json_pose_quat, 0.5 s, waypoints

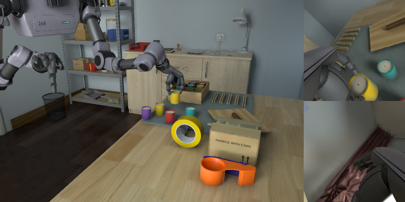R 475 -245 296, 80 -29 -53, 53 -7 84, 96, tips 15 -12 123, 26 105 124, 5 106 125, -16 106 122, -40 102 103. L 585 284 132, 0 0 -100, -32 -95 0, 24, tips 13 -19 124, 23 -73 125, 5 -43 68, -11 -40 60, -27 -38 55. Base. Camera 1226 -632 496, -61 71 -35, 76 65 -2
{"right": {"position": [0.475, -0.245, 0.296], "rotation": [0.412, 0.687, 0.541, 0.256], "gripper": 0.096, "thumb": [0.015, -0.012, 0.123], "index": [0.026, 0.105, 0.124], "middle": [0.005, 0.106, 0.125], "ring": [-0.016, 0.106, 0.122], "little": [-0.040, 0.102, 0.103]}, "left": {"position": [0.585, 0.284, 0.132], "rotation": [0.002, 0.986, -0.164, 0.002], "gripper": 0.024, "thumb": [0.013, -0.019, 0.124], "index": [0.023, -0.073, 0.125], "middle": [0.005, -0.043, 0.068], "ring": [-0.011, -0.040, 0.060], "little": [-0.027, -0.038, 0.055]}, "base": [0.000, 0.000, 0.000]}

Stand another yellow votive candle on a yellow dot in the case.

{"left": {"position": [0.531, 0.392, 0.146], "rotation": [0.002, 0.986, -0.164, -0.001], "gripper": 0.010, "thumb": [0.017, -0.037, 0.120], "index": [0.021, -0.054, 0.120], "middle": [0.005, -0.044, 0.063], "ring": [-0.012, -0.042, 0.056], "little": [-0.027, -0.039, 0.052]}}
